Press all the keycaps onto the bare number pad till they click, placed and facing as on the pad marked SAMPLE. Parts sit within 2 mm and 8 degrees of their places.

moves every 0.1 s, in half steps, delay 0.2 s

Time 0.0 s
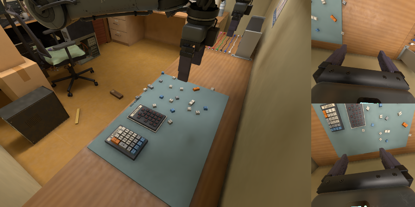C545 R526559343500600499551500586094e437521356 L598566445500600500552500585094e509518460

hold
E491502
E467507
E434514
E401521
E378526
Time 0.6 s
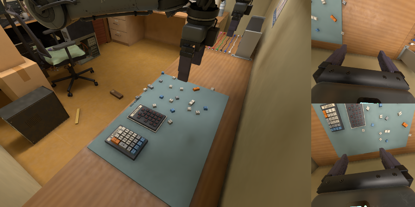C545 R526559343500600500551500586094e437521356 L598566445500600500552500585094e509518460

E367528
E372528
E391523
E423517
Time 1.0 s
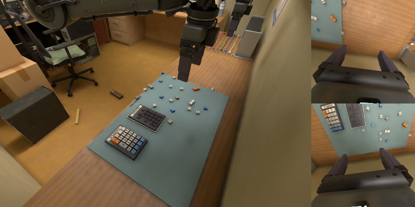C545 R526559343500600499551500586094e437521356 L598566445500600500552500585094e509518460

hold
hold
hold
hold
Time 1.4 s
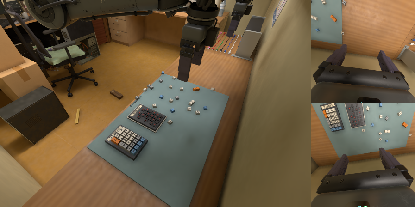C545 R526559343500600499551500586094e437521356 L598566445500600500552500585094e509518460

hold
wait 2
R489504493500508500500 L488504496502504499500
R472512485502516499460 L471508492502508499460
R444524471503530498460 L443516484504516500460
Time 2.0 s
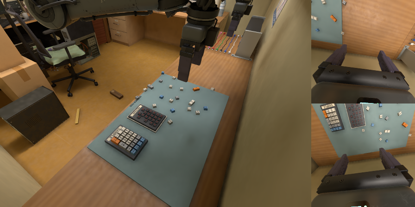C545 R524560342500600500555500584094e437521356 L596567445501600501554499584094e508519460

R424532457503546498460 L421522478506522499460
R403540445503558498500 L398528471504528500500
R391546438502566499460 L387530466503534501460
R387548435501570502460 L385530465500536500460
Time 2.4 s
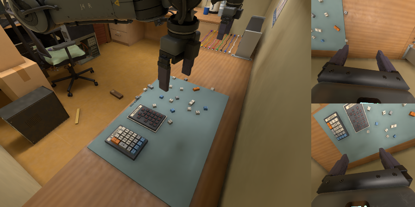C545 R506567331503600502582497558070e422524358 L578571439502600504568496573062e493523464

R390546436499568503465 L386530464498534501473
R399540443498560504500 L396528468498530504500
R413534450498552504500 L409524471496524505500
R440524464498538504500 L438516479495518503500
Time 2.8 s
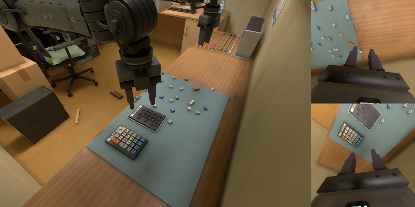C545 R483577318502600501599498513028e405524362 L553578432502600502584497554028e473524469

R464516480498522504500 L462510488497512502500
R485508491 L485504495
R496502498500502500500 L497500499498500501500
hold
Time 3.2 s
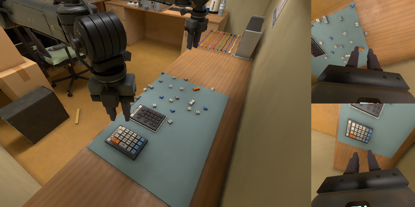C545 R476580314500600500600500498028e401524364 L546580429500600500588499548028e466524471

hold
B500499500
B503491500
B509477500
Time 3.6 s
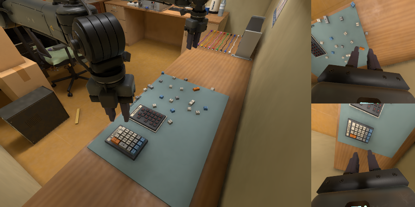C545 R476580314500600500600500498028e401524364 L546580429500600500588500548028e465524470

B514463500
B516456500
B516457500
B512467500
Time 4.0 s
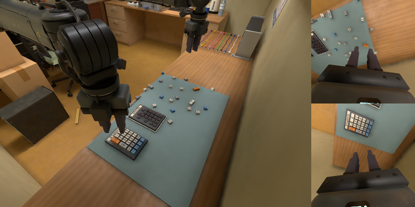C545 R473580296500600500600500498028e398524349 L543580412500600500588500548028e462524455

B507482500
hold
hold
hold
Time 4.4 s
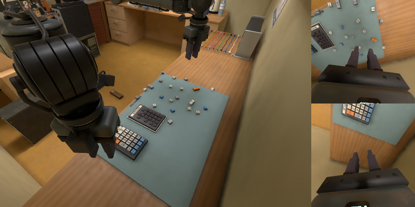C545 R471580289500600500600500498028e397524339 L542580404500600500588500548028e461524445

hold
hold
hold
R500502500 L500502500
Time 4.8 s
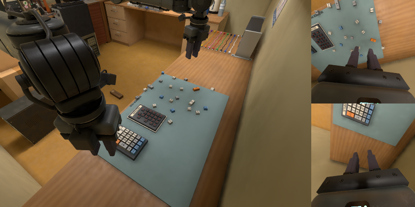C545 R472580290500600500600500498028e397524340 L542580405500600500588500548028e461524446

R500508500e500508500 L500508500e500508500
R500520500e500522500 L500520500e500522500
R500534500e500536500 L500534500e500536500
R500546500e501542502 L500546500e500542500
R500552500e502542503 L500552500e500542500
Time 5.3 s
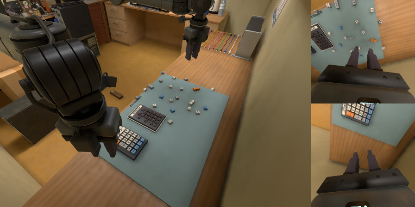C545 R472583290500600500600500498028e397528340 L542583405500600500588500548028e461528446

R500550500e501540502 L500550500e500540500
R500540500e500540500 L500540500e500540500
R500538500e500540500 L500540500e500540500
R500540500e500540500 L500540500e500540500
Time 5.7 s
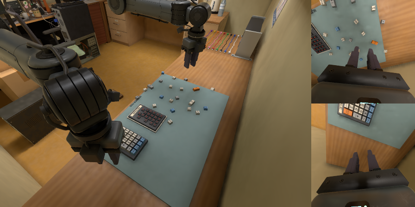C545 R472595290500600500600500498028e397537340 L542595405500600500588500548028e461537446

R500540500e500540500 L500540500e500540500
R500540500e500540500 L500538500e500540500
R500538500e499540498 L500538500e500540500
R500536500e499540498 L500536500e500540500
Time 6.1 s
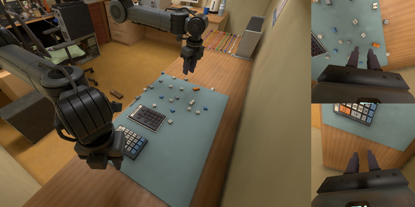C545 R472603290500600500600500498028e397546340 L542603405500600500588500548028e461546446

R500536500e499540498 L500536500e500540500
R500530500e498540497 L500530500e500540500
R500516500e498528497 L500518500e500528500
hold
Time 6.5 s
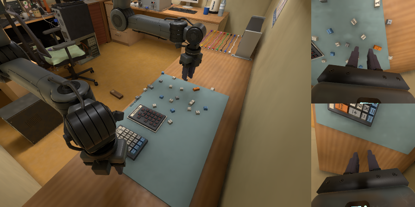C545 R472611290500600500600500498028e397555340 L542611405500600500588500548028e461555446

hold
R500502500 L500500500
hold
hold
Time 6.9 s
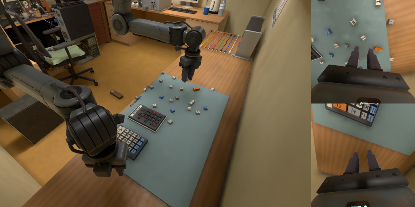C545 R472612290500600500600500498028e396556339 L542612405500600500588500548028e461556446

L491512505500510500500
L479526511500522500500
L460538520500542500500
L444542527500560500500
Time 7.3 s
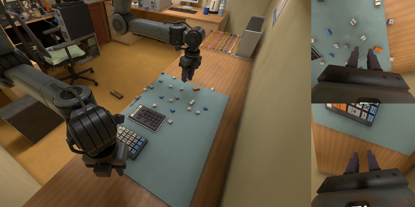C545 R472612289500600500600500498028e397556339 L540615406500600500591500541028e458556446

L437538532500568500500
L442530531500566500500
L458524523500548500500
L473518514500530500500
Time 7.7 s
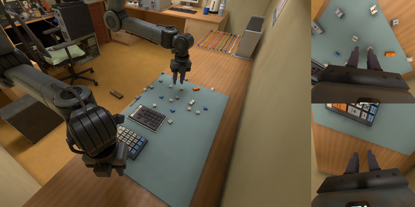C545 R471612290500600500600500498028e397556339 L527623412500600500600500494028e448553453

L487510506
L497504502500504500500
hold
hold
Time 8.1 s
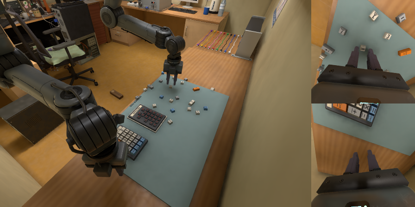C545 R472612290500600500600500498028e397556339 L523625414500600500598500480028e446551456

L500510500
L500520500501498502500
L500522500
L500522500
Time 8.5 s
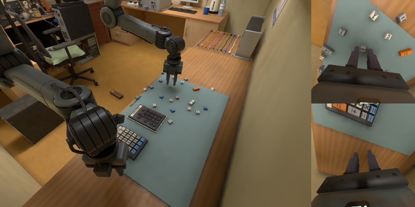C545 R472612290500600500600500498028e397556339 L523627414500600500598500480028e447552456

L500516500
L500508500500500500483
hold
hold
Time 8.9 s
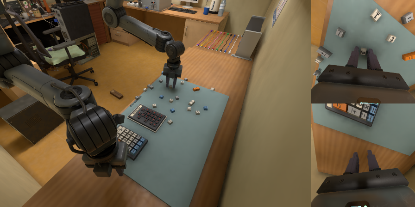C545 R472612290500600500600500498028e397556339 L523631414499600500598501481028e449552457

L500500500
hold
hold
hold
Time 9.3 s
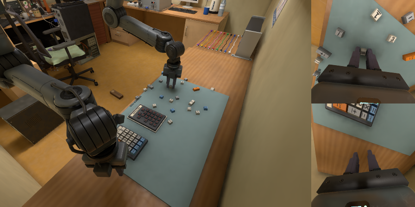C545 R472612290500600500600500498028e397556339 L523631414500600500598500481016e449552457

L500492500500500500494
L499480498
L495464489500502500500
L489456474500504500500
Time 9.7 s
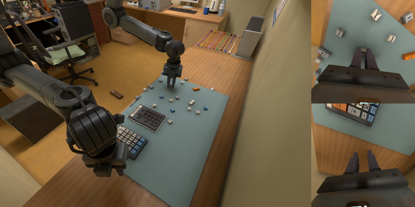C545 R472612290500600500600500498028e397556339 L523628414500600500598500480016e448552457

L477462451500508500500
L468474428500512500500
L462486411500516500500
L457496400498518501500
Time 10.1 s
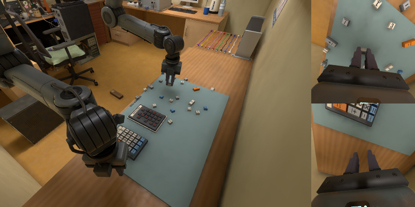C545 R471612290500600500600500498028e397556339 L517620401500600501596500473016e449552459

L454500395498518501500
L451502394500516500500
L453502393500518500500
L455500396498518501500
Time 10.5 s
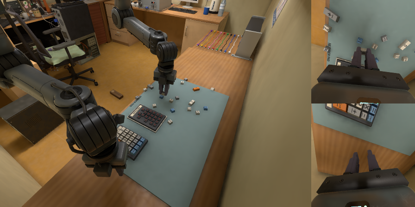C545 R472612290500600500600500498028e396556339 L509620381500600501593500462016e462555457

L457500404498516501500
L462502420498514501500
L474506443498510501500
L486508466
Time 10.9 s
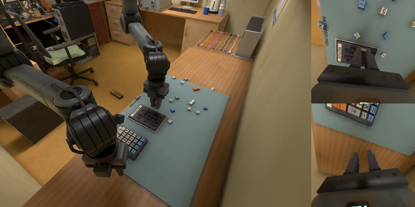C545 R472612289500600500600500498028e396556339 L500621360500600500587500451016e471557445

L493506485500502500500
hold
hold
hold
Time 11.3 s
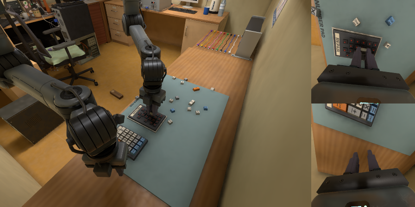C545 R472612290500600500600500498028e397556339 L498622356500600500586500449016e472557442

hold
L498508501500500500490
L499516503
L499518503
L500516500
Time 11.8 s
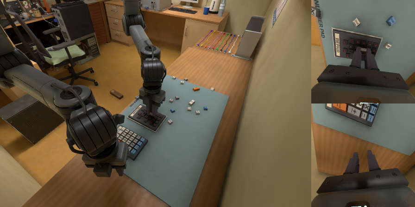C545 R472612290500600500600500498028e397556339 L497624356500600500586500449016e473557442

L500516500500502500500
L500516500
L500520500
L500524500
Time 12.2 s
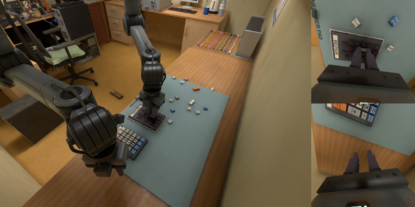C545 R472612290500600500600500498028e397556339 L497626356500600500585500448016e473557442

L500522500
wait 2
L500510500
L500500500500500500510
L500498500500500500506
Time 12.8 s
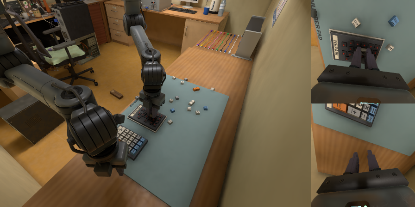C545 R472612290500600500600500498028e397556340 L497626356500600500585500448016e473557442

hold
hold
hold
hold
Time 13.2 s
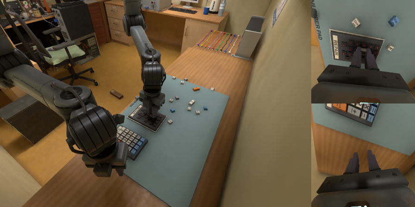C545 R472612290500600500600500498028e397556339 L497626356500600500585500448026e473557442

L500498500
L500488500
L501480502
L498478513
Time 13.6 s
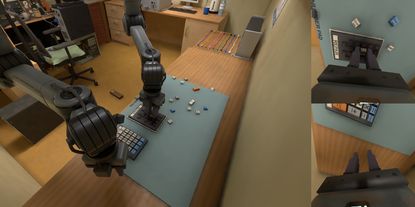C545 R472612290500600500600500498028e397556339 L497626356500600500585500448022e473557442

L493480528500504500506
L489488554500508500500
L484492578500510500500
L481498599500514500500
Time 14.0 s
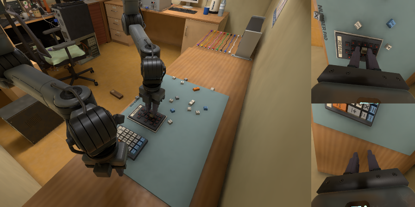C545 R472612289500600500600500498028e397556339 L497621360500600500584500446022e470557448

L479500611501516502500
L480500616501516502500
L478502612500516500500
L480512601500514500500
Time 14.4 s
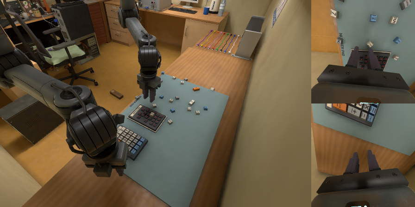C545 R472612290500600500600500498028e397556340 L492620386499600500577501436028e461551469

L485522587500512500500
L490524560500508500500
L494518536500506500500
L498510515
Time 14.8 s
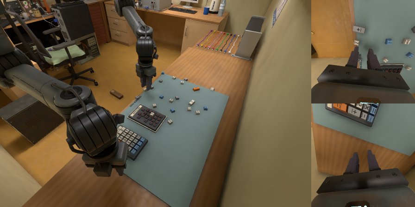C545 R472612290500600500600500498028e397556339 L488624405500600500571500430028e459543485

hold
hold
hold
hold
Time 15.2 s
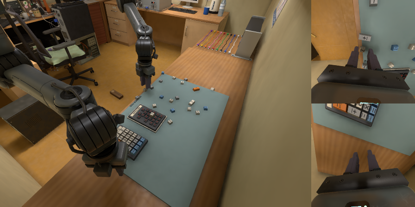C545 R472612290500600500600500498028e397556339 L488625407500600500570500429028e459542487

L498510501
L499520503e513502502
L501524502e513502499
L500522500e513502499
L500516500e512502500
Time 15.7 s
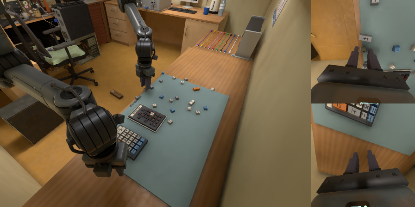C545 R472612290500600500600500498028e397556339 L487628407500600500570500429028e462542487

L500508500500502500482e504502500
L500504500
hold
hold
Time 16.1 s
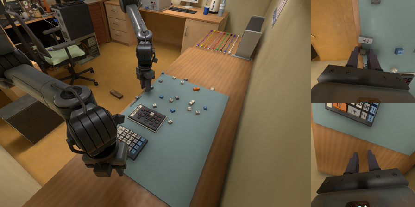C545 R472612290500600500600500498028e397556339 L487631407500600500569500428028e463542487

hold
hold
L500498500
L500490500
L502480499500498500500
